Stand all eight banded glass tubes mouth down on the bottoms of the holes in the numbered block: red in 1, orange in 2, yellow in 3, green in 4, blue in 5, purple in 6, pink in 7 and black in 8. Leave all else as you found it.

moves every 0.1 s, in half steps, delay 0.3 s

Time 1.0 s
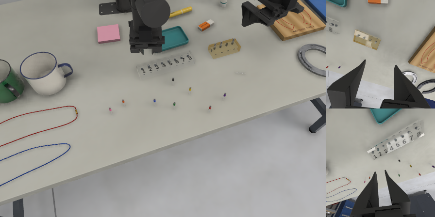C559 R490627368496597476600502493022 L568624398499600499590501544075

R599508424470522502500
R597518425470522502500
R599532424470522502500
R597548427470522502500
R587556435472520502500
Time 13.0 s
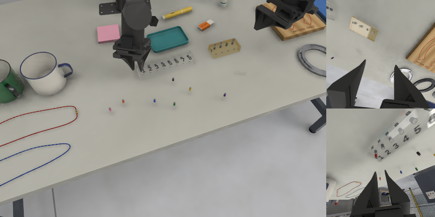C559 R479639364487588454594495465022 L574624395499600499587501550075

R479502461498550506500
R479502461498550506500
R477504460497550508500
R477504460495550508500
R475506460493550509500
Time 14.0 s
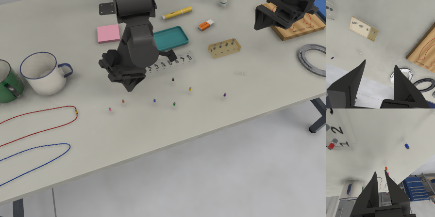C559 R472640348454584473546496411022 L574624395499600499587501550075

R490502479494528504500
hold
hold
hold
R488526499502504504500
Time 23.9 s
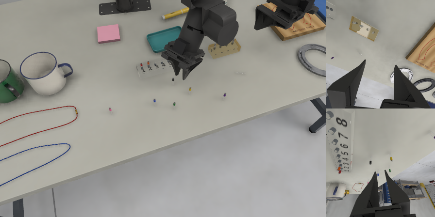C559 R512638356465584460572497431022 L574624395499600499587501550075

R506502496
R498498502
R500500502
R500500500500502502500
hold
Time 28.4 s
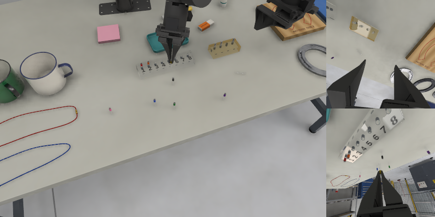C559 R503631366487579440596495473005 L574624395499600499587502550075

R468520534496454500500
R470530532496456500500
R474532528496460500500
R480528522498470500500
R485520515498478500500
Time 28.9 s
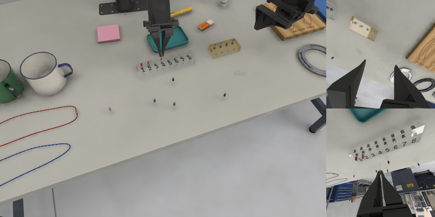C559 R497633374507579439600496507005 L574624395499600499587502550075

R491512509
hold
R498500502
R500496498
R500494498
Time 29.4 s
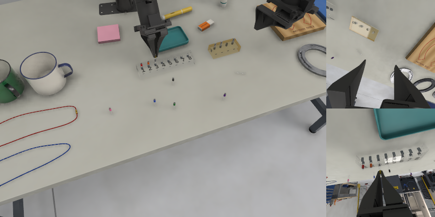C559 R493639378520578441596497528005 L574624395499600499587502550075

hold
R502494498
hold
hold
R500502498500500500500
R500510500504500502500
R498516500506500502500
R498518500506500504500
R498512500
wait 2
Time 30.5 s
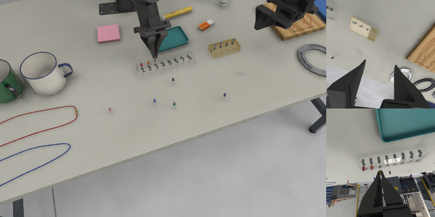C559 R492640378519579442596497528005 L574624395499600499587502550075

R498508500
R498512500504500502500
R500516498
R500518494504500502500
R500518494504500502500
R500516496504500502510
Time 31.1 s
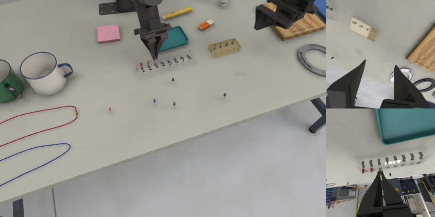C559 R492642378519580444596497528005 L574624395499600499587502550075

hold
R500506496
hold
hold
hold
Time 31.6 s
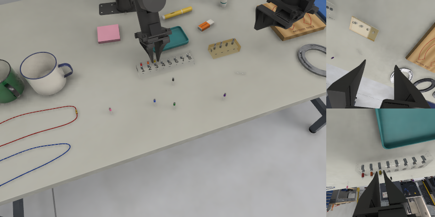C559 R492645378518582446596497528015 L574624395499600499587502550075

R502466494498500500507
R503438490496502498500
R507444483502510500500
R510468473506520502500
R515488463512532501500
R521500454516540503500
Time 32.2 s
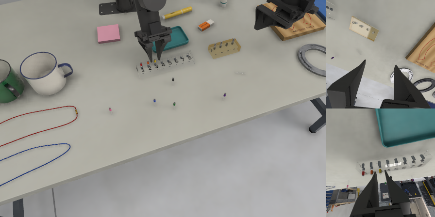C559 R492642378517583446596498528022 L574624395499600499587502550075

R522504450514546503500
R520504446512548503500
R520504446508548503500
R522502444506548504500
R522504444502550506500
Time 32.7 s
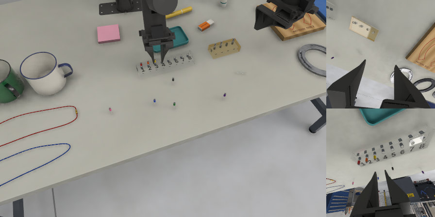C559 R495638370505587450600497505022 L574624395499600499587502550075

R522504442500550506500
R522504444496550506500
R520506444494548504500
R520506446490548505500
R518508447488548505500
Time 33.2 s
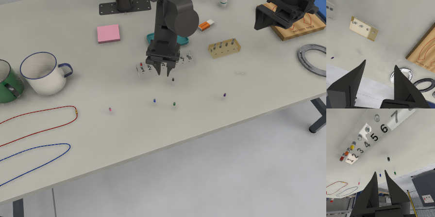C559 R500639359486588455595499469022 L574624395499600499587502550075

R518512449486548507500
R518514449486546507500
R517516453486544507500
R513514457488538505500
R506506471492526503500
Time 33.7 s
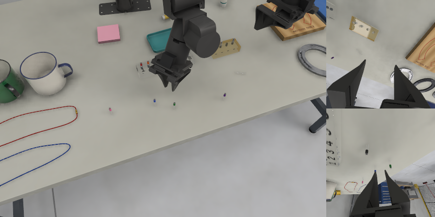C559 R504639347468584457578498437022 L574624395499600499587502550075

R501498486496512500500
R500496496498504500500
hold
hold
R502528502502502504500
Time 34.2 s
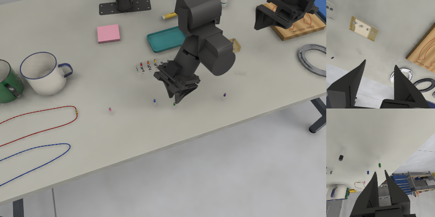C559 R505640339456581460561493421022 L574624395499600499587502550075

R502552504502502506494
R500558504
R498548504
R498518500502500502500
R498496498500500500500
R500492498498500498500
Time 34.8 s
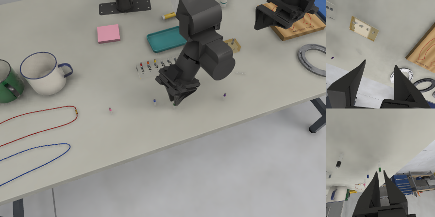C559 R506645339455580460560494420016 L574624395499600499587502550075

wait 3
R500492498500500498490
hold
hold
R504492498
R502488500498498498497
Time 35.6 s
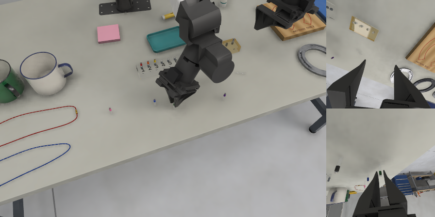C559 R505646339455580460559494420005 L574624395499600499587502550075

R502462506498494498500
R503432516498486498500
R500414528498478498506
R497414538498468498500
R495438544500462500500
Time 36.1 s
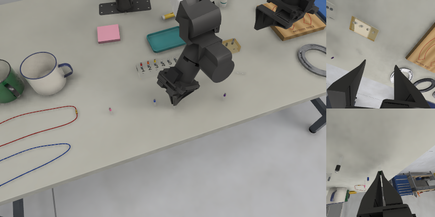C559 R506645339456580460561494421005 L574624395499600499587502550075

R496466548500458500500
R496488550500456500500
R494496553498456500500
R490496551498456500500
R487496547498458500500
